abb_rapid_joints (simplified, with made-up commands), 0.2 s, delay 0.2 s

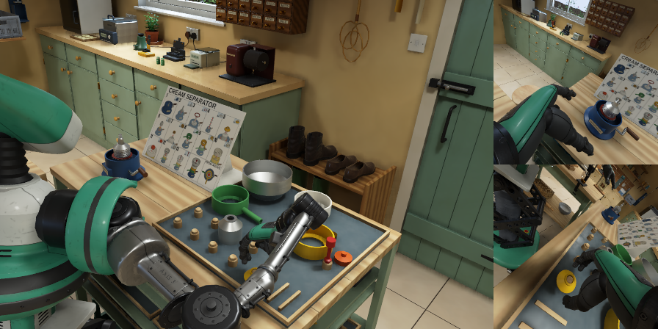R joints 112 132 -91 111 123 -94 -79, 220 -498 66, -1 1 -100, 45 89 1, 62, tips 15 9 124, 24 85 125, 6 85 125, -10 40 66, -22 39 60. L joints 47 76 -25 113 84 -42 67, 577 242 171, 25 -78 -57, -95 -31 1, 96, tips 15 12 123, 23 -106 124, 6 -106 125, -10 -40 66, -21 -39 60. Torso joints 191. Base. Camera -562 -569 738, 88 13 -45, 17 -98 5
T_ROB_R: MoveAbsJ [112.3,131.8,-91.4,111.5,122.8,-94.3,-79.3], v10, fine, tool0;
T_ROB_R: g_MoveTo 61.6;
T_ROB_R: Set_thumb [15.1,8.8,124.4];
T_ROB_R: Set_index [23.6,85.4,125.1];
T_ROB_R: Set_middle [6.1,85.5,124.9];
T_ROB_R: Set_ring [-10.0,40.4,66.2];
T_ROB_R: Set_little [-21.7,39.0,59.8];
T_ROB_L: MoveAbsJ [46.8,75.9,-25.4,113.0,84.2,-42.1,67.0], v10, fine, tool0;
T_ROB_L: g_MoveTo 96.0;
T_ROB_L: Set_thumb [15.1,12.3,123.0];
T_ROB_L: Set_index [23.2,-105.6,124.3];
T_ROB_L: Set_middle [6.0,-106.2,125.3];
T_ROB_L: Set_ring [-10.3,-39.7,65.6];
T_ROB_L: Set_little [-21.1,-38.6,60.4];
Set_torso [191.1];
Set_base [0.0,0.0,0.0];

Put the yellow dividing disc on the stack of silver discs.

T_ROB_R: MoveAbsJ [112.0,132.0,-92.3,110.4,122.1,-94.2,-81.0], v30, fine, tool0;
T_ROB_R: g_MoveTo 61.7;
T_ROB_R: Set_thumb [15.2,9.3,124.4];
T_ROB_R: Set_index [23.6,85.6,125.1];
T_ROB_R: Set_middle [6.1,85.2,124.6];
T_ROB_R: Set_ring [-9.9,40.8,65.5];
T_ROB_R: Set_little [-20.8,38.9,59.2];
T_ROB_L: Set_thumb [15.1,12.0,123.1];
T_ROB_L: Set_index [22.6,-105.7,124.2];
T_ROB_L: Set_middle [5.5,-106.2,125.3];
T_ROB_L: Set_ring [-10.4,-39.7,65.6];
T_ROB_L: Set_little [-20.6,-38.4,60.9];
Set_base [-0.1,0.0,0.0];
